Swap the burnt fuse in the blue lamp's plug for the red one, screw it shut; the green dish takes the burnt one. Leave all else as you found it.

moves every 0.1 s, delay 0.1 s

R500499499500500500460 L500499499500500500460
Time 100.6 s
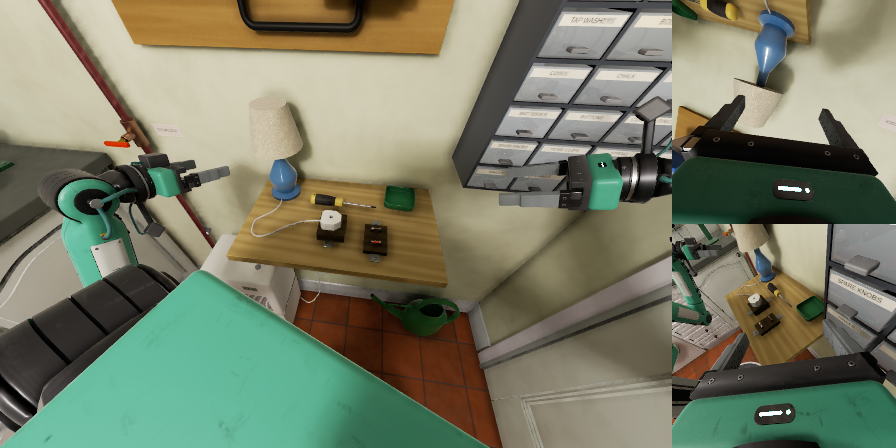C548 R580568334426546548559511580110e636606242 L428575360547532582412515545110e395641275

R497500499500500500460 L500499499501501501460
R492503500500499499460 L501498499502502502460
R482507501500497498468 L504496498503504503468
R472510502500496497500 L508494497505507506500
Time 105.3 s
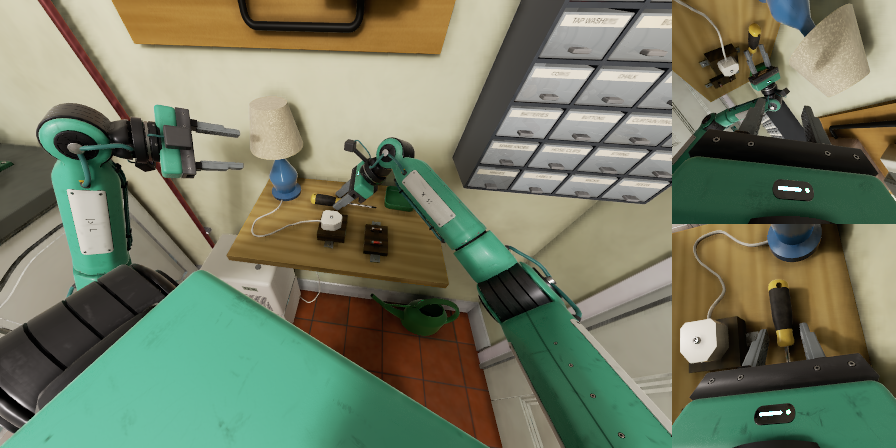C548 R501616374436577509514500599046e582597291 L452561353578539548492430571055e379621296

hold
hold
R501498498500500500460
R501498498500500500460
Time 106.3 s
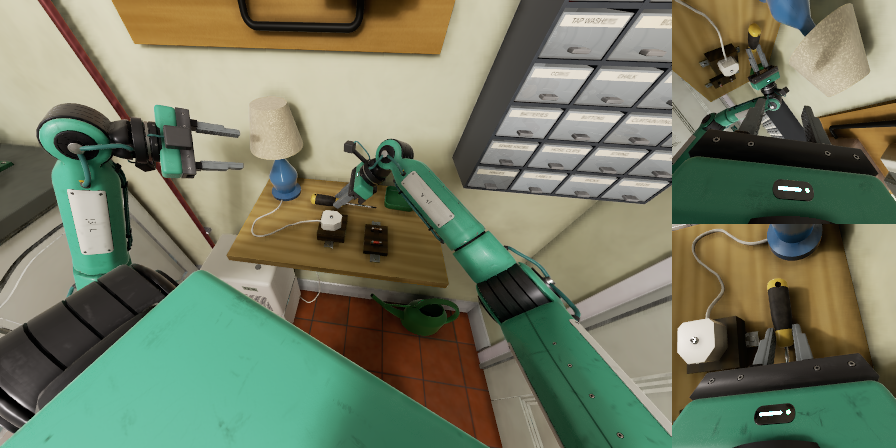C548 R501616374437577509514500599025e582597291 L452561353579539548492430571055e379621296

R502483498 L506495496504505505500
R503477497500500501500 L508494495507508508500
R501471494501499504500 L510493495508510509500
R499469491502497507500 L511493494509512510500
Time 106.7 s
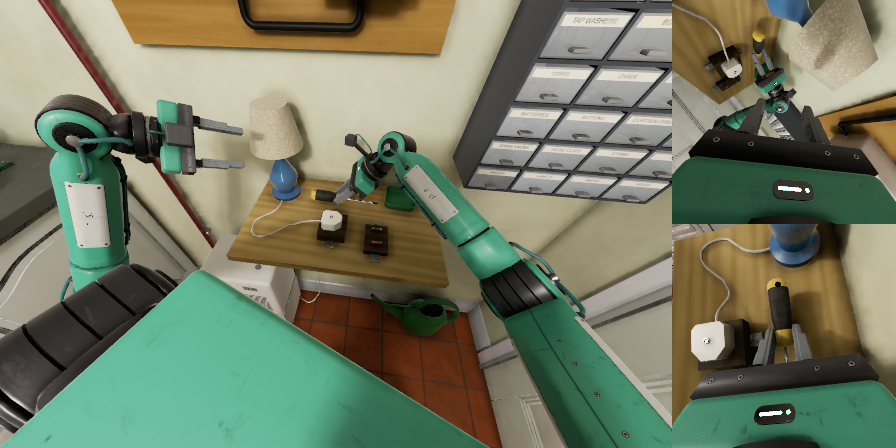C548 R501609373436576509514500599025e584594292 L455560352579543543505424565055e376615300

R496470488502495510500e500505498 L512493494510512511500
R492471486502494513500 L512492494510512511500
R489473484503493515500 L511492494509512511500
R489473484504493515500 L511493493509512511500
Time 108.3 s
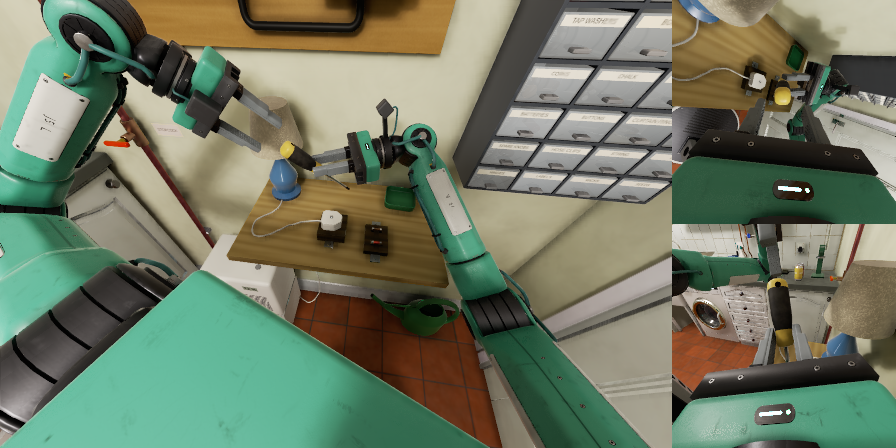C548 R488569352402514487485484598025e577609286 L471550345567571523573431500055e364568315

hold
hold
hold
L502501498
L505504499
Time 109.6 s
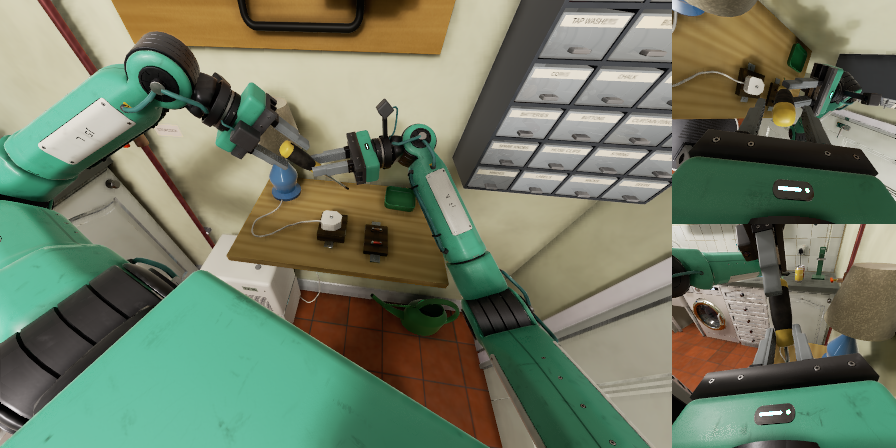C548 R488569351402513487485484597025e577609286 L482563348567571522573432500055e363561315

L503501499
hold
L500499498500501500500
L500499498500501500460
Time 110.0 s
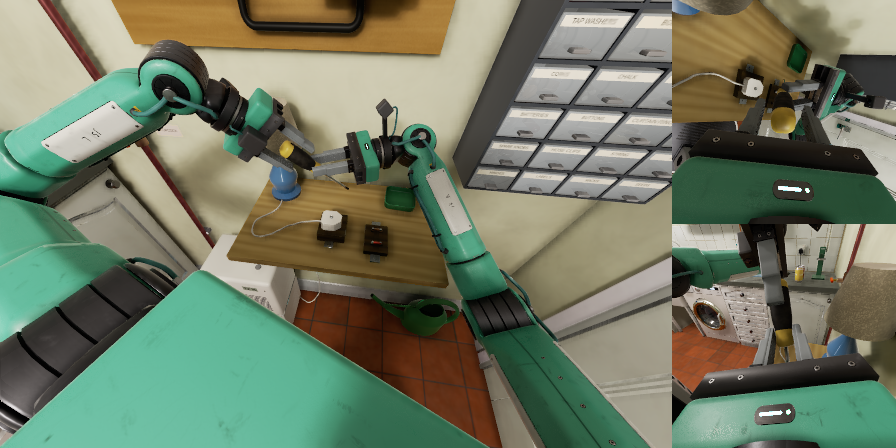C548 R488569351402513487485484597025e577609286 L484564349567571522573431500055e363559315

L500499499500500500460
L500499499500500500460
L501499498500500499472
hold
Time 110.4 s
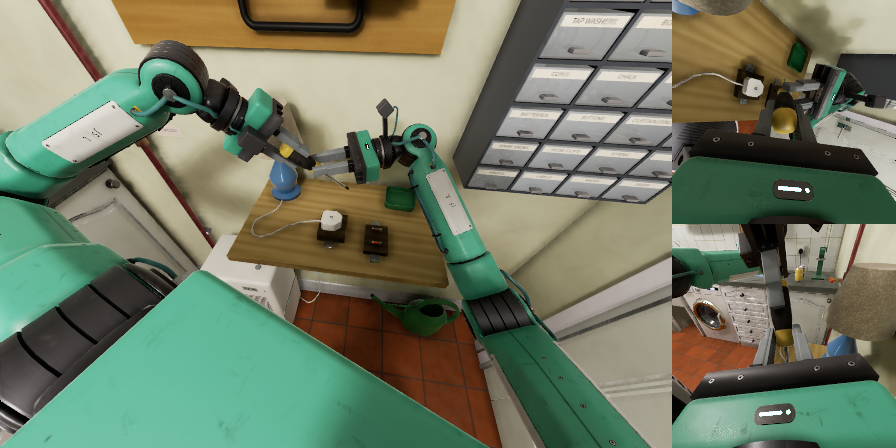C548 R488569351402513487485484598025e577609286 L484564349567571522573431500028e363559315

hold
hold
L501498499500500500500
hold
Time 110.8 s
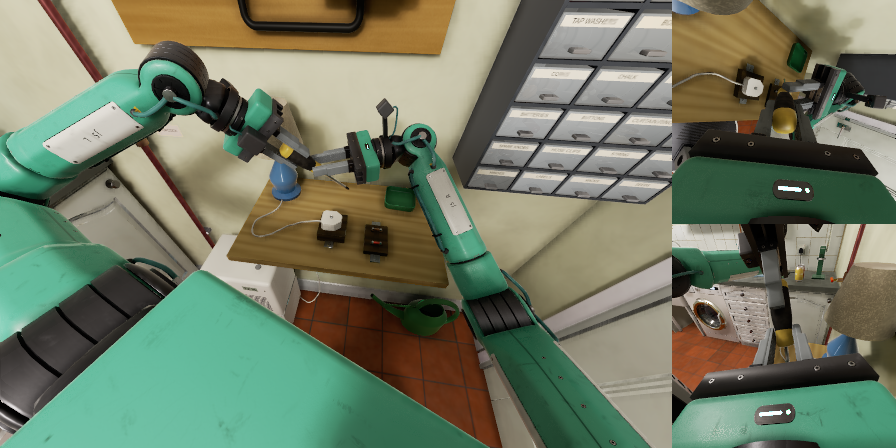C548 R488569351402513487485484597025e577609286 L484564349567571522573431500028e363559315

hold
R500499498
R500499498500500500531
hold
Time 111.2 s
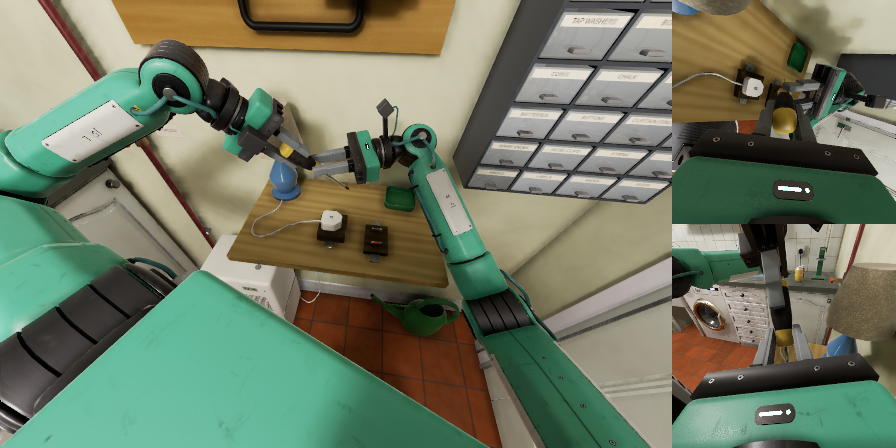C548 R488569351402513487485484598025e577609286 L484564349567571521573431500028e363558315

hold
L500499498
hold
R505498499 L501498498501501501500
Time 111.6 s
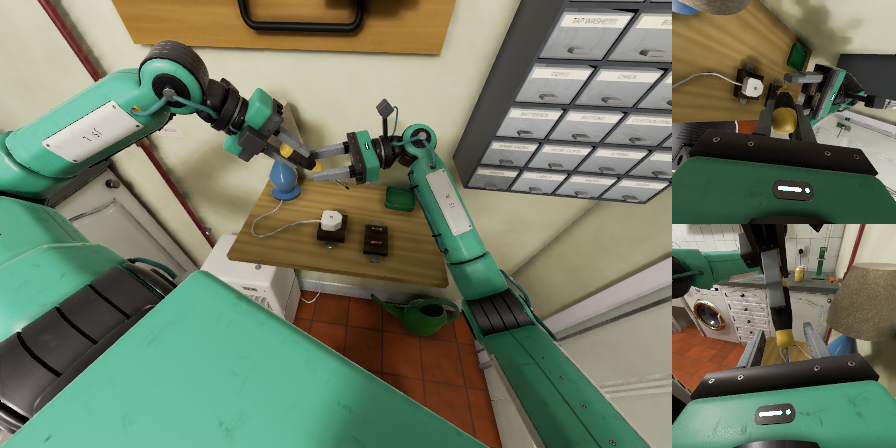C548 R488569351402513487485484598056e577609286 L484564349567571522573431500028e363559315

R510498500 L502497498500502503500
R517498500500500499500 L504496498500505506500
R523499500500501498500 L505495498501507509500
R525502500499503495500 L506493498501509512500e511445503
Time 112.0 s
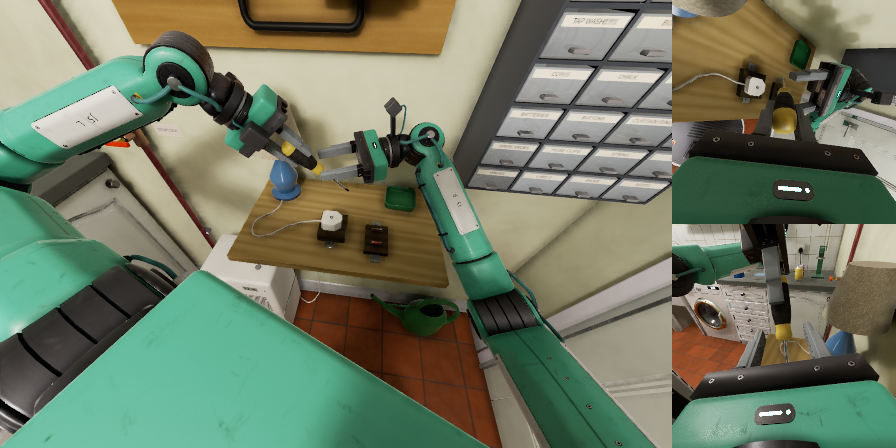C548 R493569352402514487485484598056e579608286 L485563348563575518577436496028e364551315

R523507499498505491500 L506492498500511514500e517442504
R518512498497506488500 L506492498500511515500
R513516497497508486500 L505492498501511514500
R511519495497509485500 L506492498501511514500
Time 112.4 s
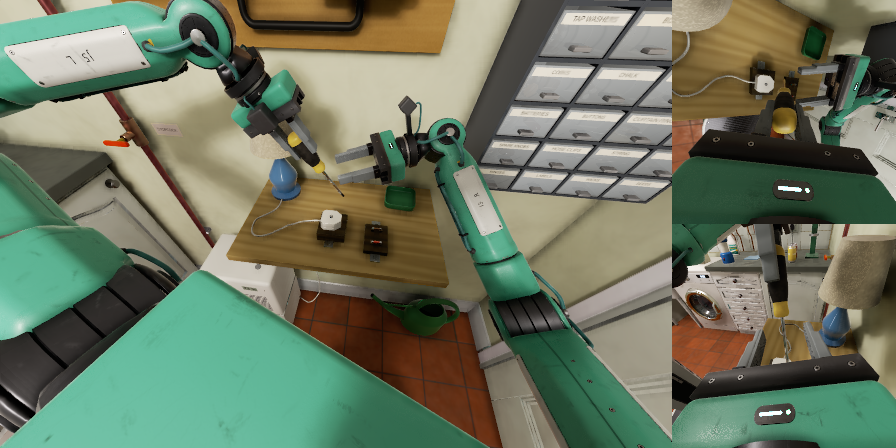C548 R502574352405531496493490599056e591606284 L487560348546588509588456481028e373520317

R511521494496509485500 L506493498501511514500
R512523494496509485500 L508494497501511514500
R512524493496508484500 L509497497500511514500
R512525492496508484500 L511499497500511515500
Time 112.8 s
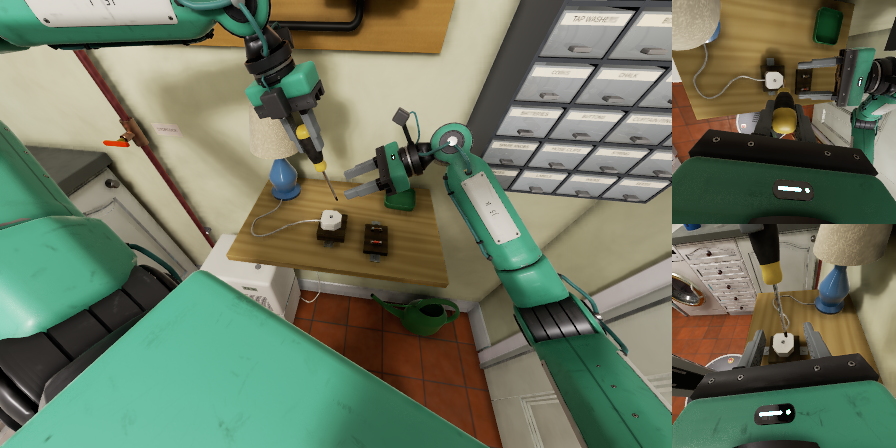C548 R507584350415552505504496600056e600603281 L490558348527596503591476465028e386504320

R513526491496508485500 L513501496500511515500
R512524491497508487500 L514504495500510513500
R509519493497506488500 L514505495501509512500
R506513495498504491500 L510506496501507509500e529489511
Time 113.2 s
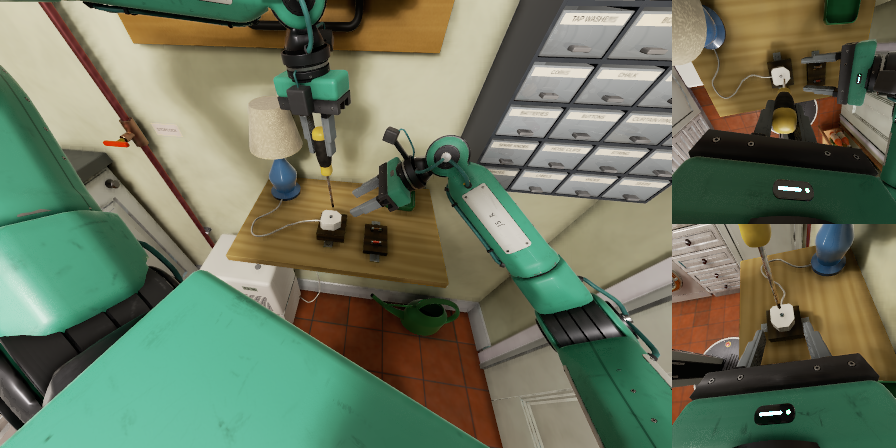C548 R512595347428569511515500599056e606600279 L495560347506600500587495451028e403492323

R504508496499503495500 L506506498500505506500e519499513
L502506499500503503500e509505511
L501504498e504507509
Le502505506
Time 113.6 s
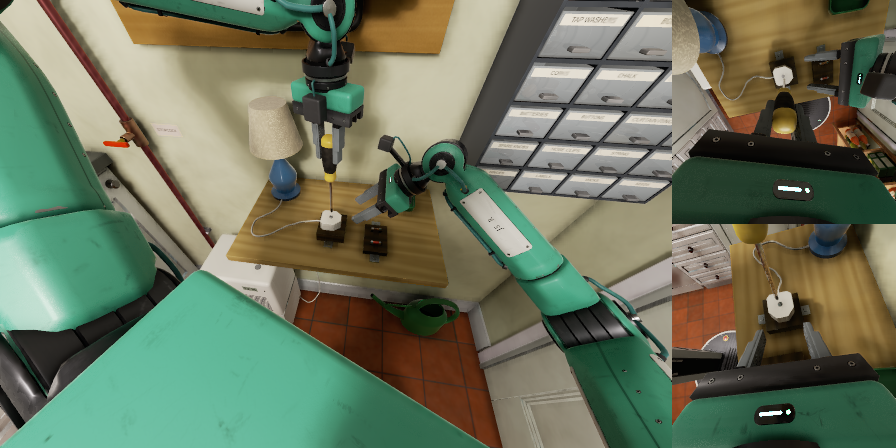C548 R513598346432572512518500598056e607599279 L497563346500600500585500447028e407493327

hold
hold
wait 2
L500503500500498500500
L499507502500495500500
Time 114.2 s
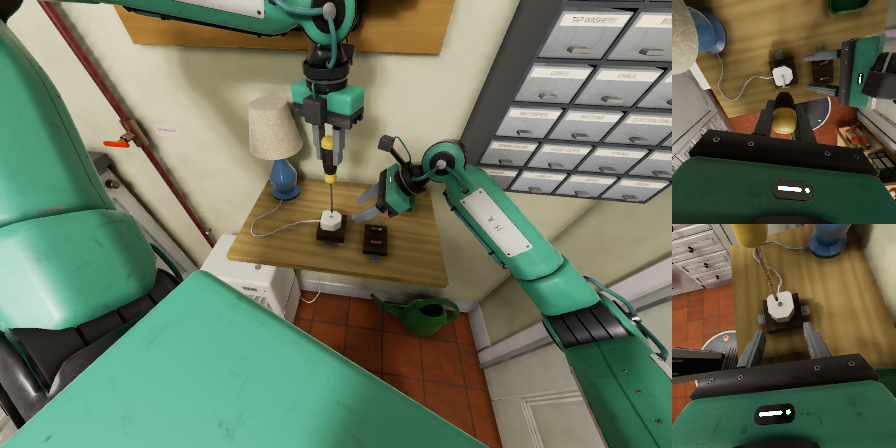C548 R513598346431572512518500598056e607599279 L497563346500600500585500447028e407494327

L499506501500494500500
L500503499500495500500
hold
hold
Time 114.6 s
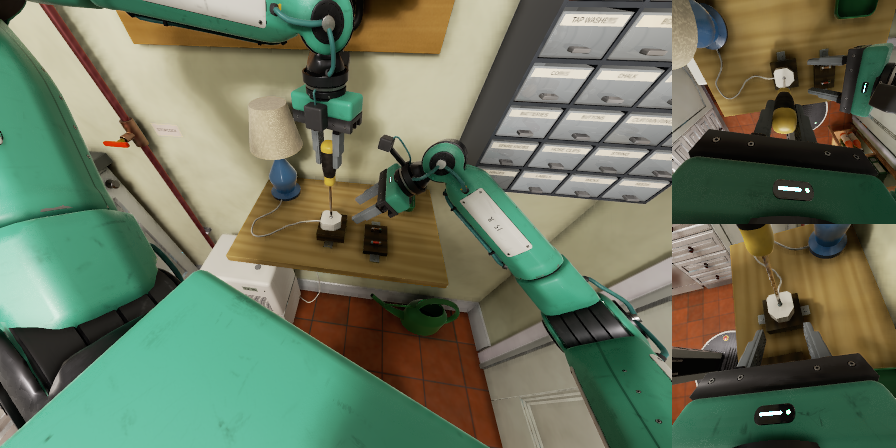C548 R513598346431572512518500598056e607599279 L497566347500600500589500454028e407494328

hold
L500498499500499500500
hold
hold
L501499498
